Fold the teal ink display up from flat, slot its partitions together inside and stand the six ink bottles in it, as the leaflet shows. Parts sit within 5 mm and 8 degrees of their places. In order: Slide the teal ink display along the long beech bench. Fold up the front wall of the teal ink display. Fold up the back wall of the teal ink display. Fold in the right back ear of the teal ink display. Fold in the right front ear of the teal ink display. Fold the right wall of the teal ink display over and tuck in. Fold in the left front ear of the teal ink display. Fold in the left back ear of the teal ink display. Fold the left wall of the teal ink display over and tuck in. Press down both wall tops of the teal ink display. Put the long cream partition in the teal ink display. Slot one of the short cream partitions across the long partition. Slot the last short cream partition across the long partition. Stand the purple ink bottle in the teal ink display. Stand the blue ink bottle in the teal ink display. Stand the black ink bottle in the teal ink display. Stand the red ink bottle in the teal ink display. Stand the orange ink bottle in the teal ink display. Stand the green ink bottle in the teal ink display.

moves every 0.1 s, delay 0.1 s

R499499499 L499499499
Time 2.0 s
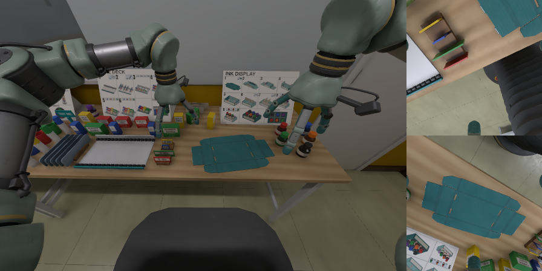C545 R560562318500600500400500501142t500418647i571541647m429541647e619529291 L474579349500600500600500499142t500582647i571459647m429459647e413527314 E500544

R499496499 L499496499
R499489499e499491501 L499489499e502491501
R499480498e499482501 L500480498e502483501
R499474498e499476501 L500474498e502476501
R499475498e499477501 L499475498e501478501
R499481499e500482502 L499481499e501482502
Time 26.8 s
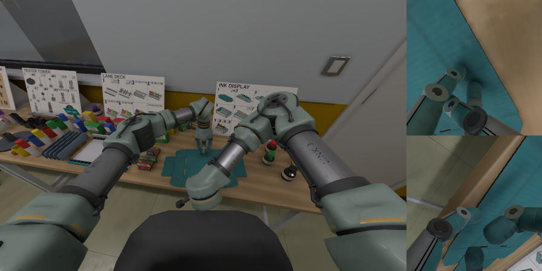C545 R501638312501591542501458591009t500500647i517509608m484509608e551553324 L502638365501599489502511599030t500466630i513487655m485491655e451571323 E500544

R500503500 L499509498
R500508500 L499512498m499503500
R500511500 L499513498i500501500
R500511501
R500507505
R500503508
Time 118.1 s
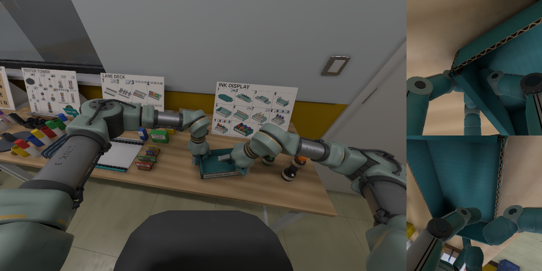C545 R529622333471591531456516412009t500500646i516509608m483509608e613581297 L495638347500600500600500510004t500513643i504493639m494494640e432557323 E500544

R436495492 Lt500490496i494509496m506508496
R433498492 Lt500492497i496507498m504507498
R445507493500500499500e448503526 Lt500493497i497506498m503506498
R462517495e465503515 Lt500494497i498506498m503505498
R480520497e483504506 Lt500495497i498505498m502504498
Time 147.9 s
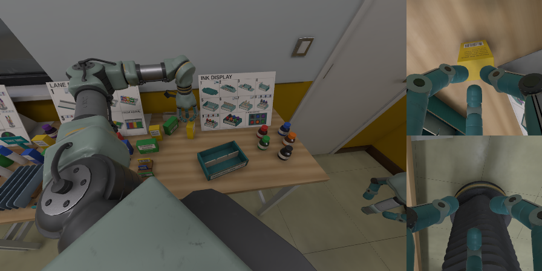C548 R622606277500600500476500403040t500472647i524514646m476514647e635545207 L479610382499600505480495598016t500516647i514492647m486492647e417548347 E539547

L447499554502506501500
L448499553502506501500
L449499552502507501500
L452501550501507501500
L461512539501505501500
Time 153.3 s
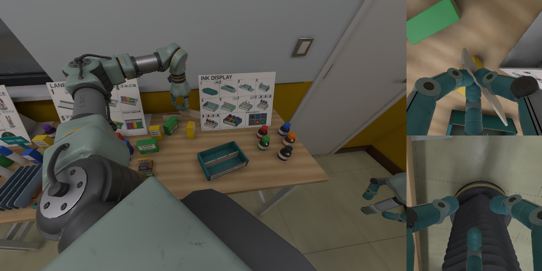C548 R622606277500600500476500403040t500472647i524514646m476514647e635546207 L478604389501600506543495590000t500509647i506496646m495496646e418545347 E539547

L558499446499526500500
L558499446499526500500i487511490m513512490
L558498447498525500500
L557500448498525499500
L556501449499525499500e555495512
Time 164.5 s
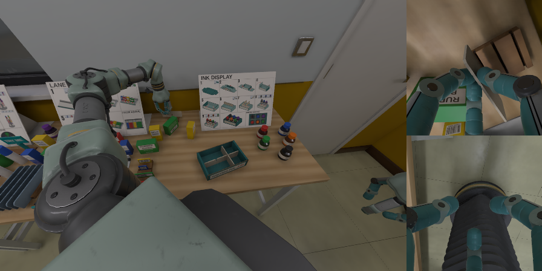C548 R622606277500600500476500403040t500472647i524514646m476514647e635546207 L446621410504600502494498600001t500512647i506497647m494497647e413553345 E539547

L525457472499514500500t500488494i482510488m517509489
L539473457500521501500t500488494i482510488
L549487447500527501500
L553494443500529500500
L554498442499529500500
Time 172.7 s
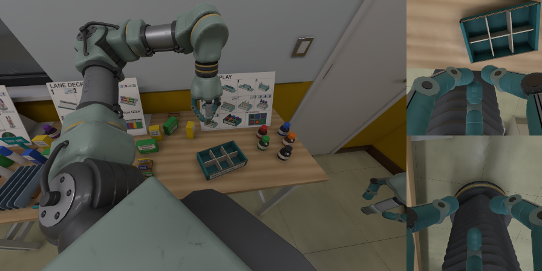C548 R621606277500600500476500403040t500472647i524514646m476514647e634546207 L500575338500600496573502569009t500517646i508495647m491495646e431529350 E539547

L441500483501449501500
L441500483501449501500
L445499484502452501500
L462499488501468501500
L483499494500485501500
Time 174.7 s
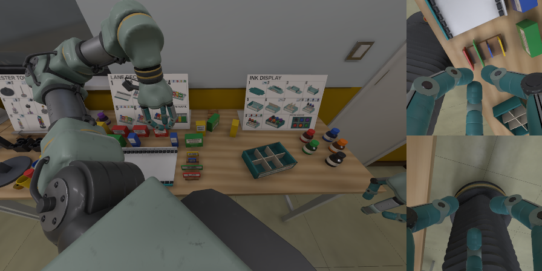C548 R622606277500600500477500403040t500472647i524514646m476514647e636546207 L470575330501600499487501599009t500517646i508495647m491495646e405540337 E539547

B485514508
B493507504
B494509503
B489520505
B481532509
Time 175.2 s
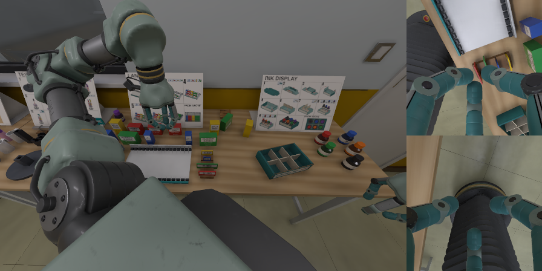C548 R622607277500600500476500403040t500472647i524514646m476514647e635546208 L470575330500600499488500599009t500517646i508495647m491495646e404540338 E539547

B475543513
B470550515
B468554516
B468554516
B470550515
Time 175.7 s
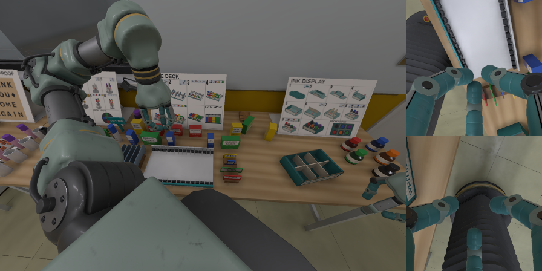C548 R621605277501600500477500403040t500472647i524514646m476514647e636546207 L469575329501600499487501599009t500517646i508495647m491495646e404541337 E539547

B473544513
B479536510
B485525507
B492512504
hold
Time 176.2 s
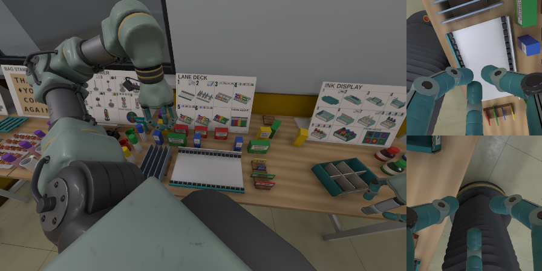C548 R623606277500600500476500403040t500472647i524514646m476514647e637546207 L470575329501600499487501599009t500517646i508495647m491495646e406540337 E539547

hold
hold
L497499499
hold
hold
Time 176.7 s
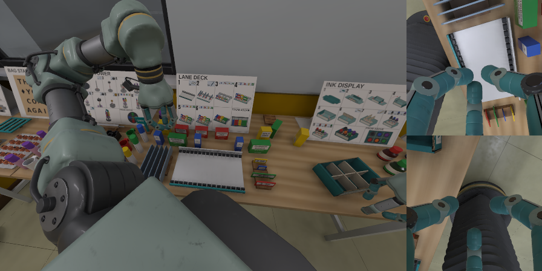C548 R621607277500600500476500403040t500472647i524514646m476514647e634546208 L469575330500600499487501599009t500517646i508495647m491495646e403541338 E539547

hold
hold
hold
hold
hold
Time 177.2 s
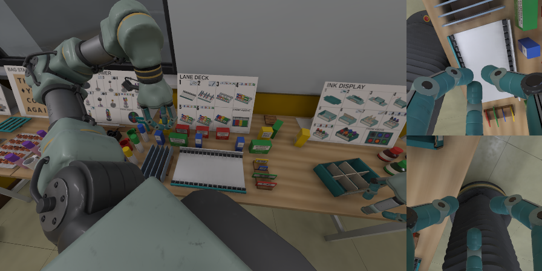C548 R622606277500600500476500403040t500472647i524514646m476514647e635546208 L469575330500600499487501599009t500517646i508495647m491495646e404541337 E539547

L489507525500490500500t500502500i509495500m492495500
L480515551500479500500t500511500i516491500m485491500
L472521569500472500500
L471522572501471500500t500507500
L471522572501471501500
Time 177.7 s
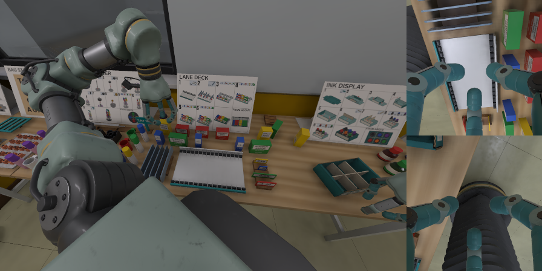C548 R622606277500600500476500403040t500472647i524514646m476514647e635546208 L464579345501600499467501595032t500526646i520488647m480489646e399546334 E539547

L471522571501470501500
L471521570501470501500
L472521571502470501500
L472521571502471501500
L472521571502471501500
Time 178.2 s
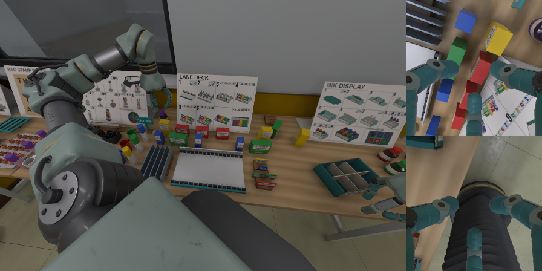C548 R622606277500600500476500403040t500472647i524514646m476514647e635546208 L451590378501600499428501569039t500528646i524486647m476486646e399549334 E539547

L473522568501472500500e530492523
L475523564501474500500
L481528550502479501500
L487536533502486501500
L494540516502493501500
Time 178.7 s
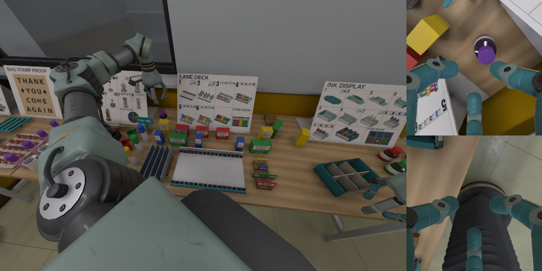C548 R622606277500600500476500403040t500472647i524514646m476514647e635546207 L439602409500600498406501534040t500528646i524486647m476486646e412547344 E539547

L497538506502497500500
L500525500
hold
hold
hold
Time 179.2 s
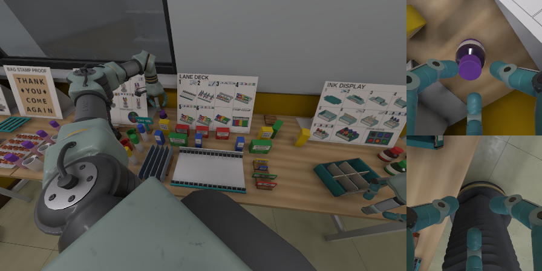C548 R622606277500600500476500403040t500472647i524514646m476514647e635546207 L438616413500600500404500528040t500528646i524486647m476486646e415552346 E539547

L500498499
L500499499
L502507499
L505516498
L505522498
L503521498
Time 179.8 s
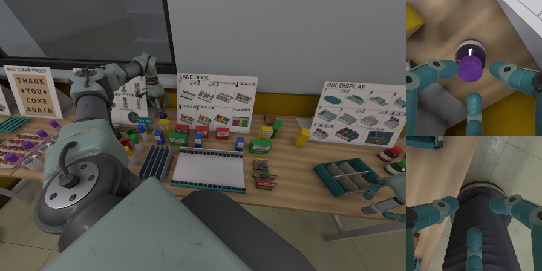C548 R622606277500600500476500403040t500472647i524514646m476514647e635546207 L438619413500600500404500527040t500528646i524486647m476486646e416553346 E539547

L501514498
hold
hold
hold
hold
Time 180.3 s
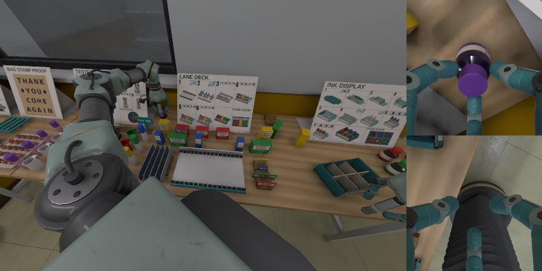C548 R622606277500600500476500403040t500472647i524514646m476514647e635546207 L439626413500600500404500528040t500528646i524486647m476486646e416555347 E539547

L500498499
Lt500496500i495503500m504502500
L500497499
Lt500496500i495503500m504502500
Lt500496500i499501499m504502500
L500497498t500496500m504502500
Lt500496500m501500500
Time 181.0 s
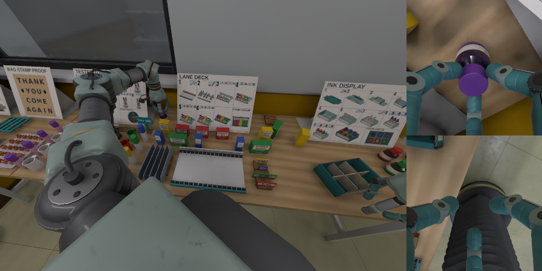C548 R622606277500600500476500403040t500472647i524514646m476514647e635546207 L439625413500600500404500528030t500523646i521488647m480488647e416555347 E539547

Lt500499500i497502499m503502499
Lt500493497i488506495m510507495
L500488498t500488494i481511491m518511490
L500469498t500489495i484509493m515509492
L500451498i486508494m514507493
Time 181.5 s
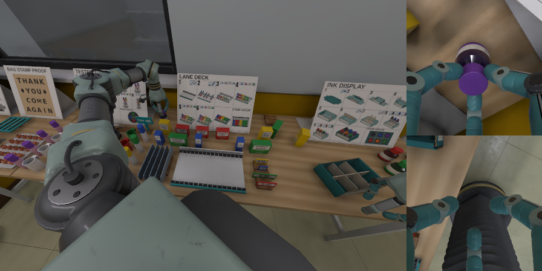C548 R622606277500600500476500403040t500472647i524514646m476514647e635546207 L439625413500600500404500528026t500520646i519489646m482490646e416555346 E539547

L501442498i485508493m515508492
L502441496500502500500t500488494i483509491m517509491
L507442493499505500500t500486494i481511490m519510490
L517449483499514500500t500485493i480511489m520511489
L532463468500528500500t500486493
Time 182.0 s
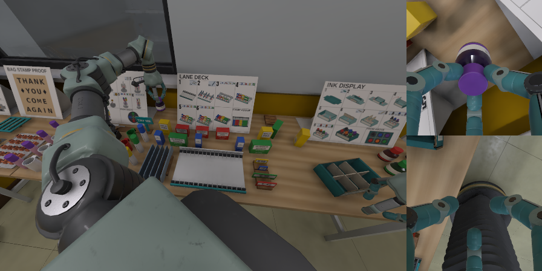C548 R622606277500600500476500403040t500472647i524514646m476514647e635546207 L440601413500600500405500530026t500520646i519489646m482490646e415547346 E539547

L544479455500539500500
L551490448500546500500e492494494
L554496446500548500500e499495499
L555498445499549500500
L555499445499549500500
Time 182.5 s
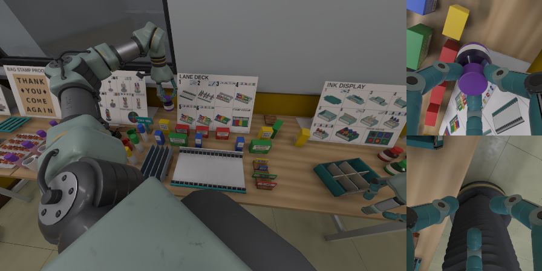C548 R622606277500600500476500403040t500472647i524514646m476514647e635546207 L459591394500600501438499578025t500520646i519489646m482490646e411543343 E539547

L555499445499549500500
L555499445499549500500
L555498445499549499500
L555498445499549499500
L555498445499549499500e541487517
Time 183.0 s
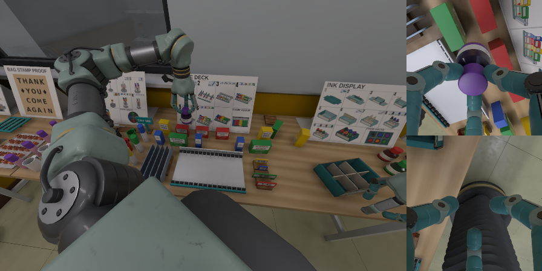C548 R622606277500600500476500403040t500472647i524514646m476514647e635546207 L484591369499600501511499599025t500520646i519489646m482490646e418540346 E539547

L555499445499549500500e548484517
L555499445499548500500
L546499454499540499500
L528499472499524499500
hold
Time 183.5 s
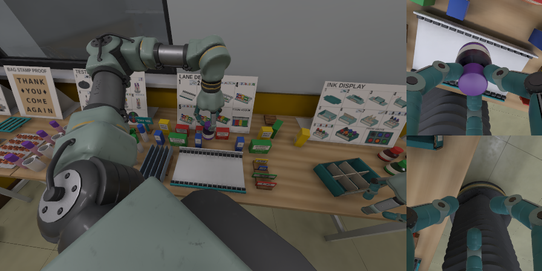C548 R622606277500600500476500403040t500472647i524514646m476514647e635546207 L508590345499600501577500564025t500520646i519489646m482490646e438533353 E539547

hold
L498499499499500499500
L499499499m520510489
B500499501
B502494504
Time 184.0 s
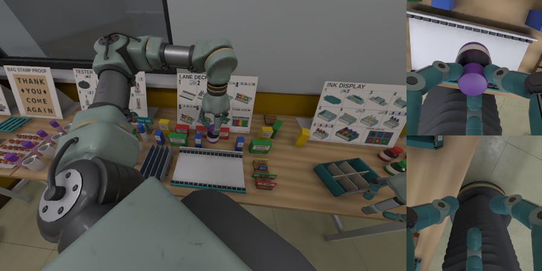C548 R622606277500600500476500403040t500472647i524514646m476514647e635546207 L511591343500600500582500558025t500520646i519489646m482490646e441533354 E539547

B505486509
B507477515
B509470521
B512462526
B515456530
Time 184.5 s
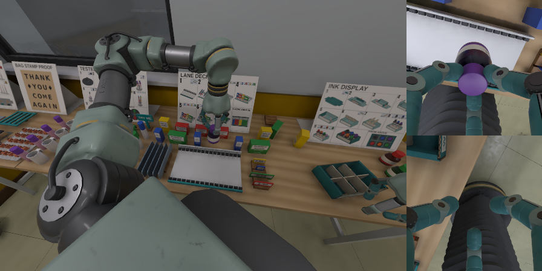C548 R622606277500600500476500403040t500472647i524514646m476514647e636546206 L511591342500600500582500558025t500520646i519489646m482490646e443533353 E539547

B517450534
B518445537
B520440541
B522436544
B523434545
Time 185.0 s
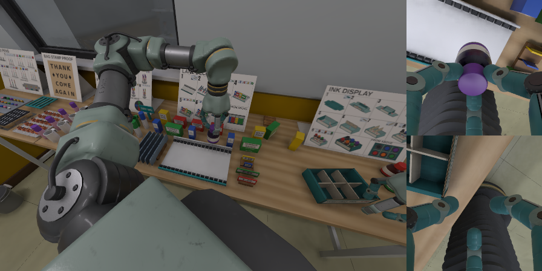C548 R622606277500600500476500403040t500472647i524514646m476514647e635546207 L511591343500600500582500558025t500520646i519489646m482490646e442533354 E539547

B523432546
B524431547
B524431548
B524432547
B523434545
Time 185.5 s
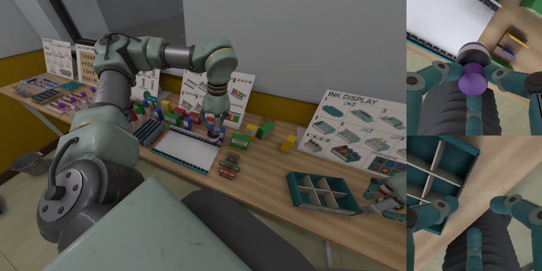C548 R622606277500600500476500403040t500472647i524514646m476514647e635546208 L511591343500600500582500558025t500520646i519489646m482490646e441533354 E539547

B522437543
B520441540
B518445537
B516451533
B514457530
